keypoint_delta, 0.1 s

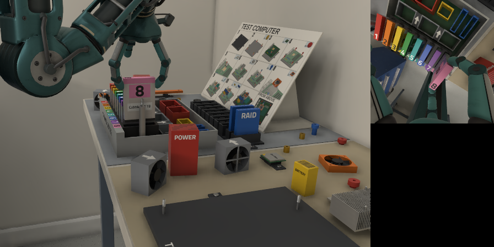R -103 169 824, -6 98 18, 32 19 -93, 123, tips 0 -116 131, 41 23 154, -40 23 154. Base. Camera 331, 1 32 95, 100 -3 0

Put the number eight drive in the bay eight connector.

R501501500504503485495497512t500500501i481489496m518489496 B500500500
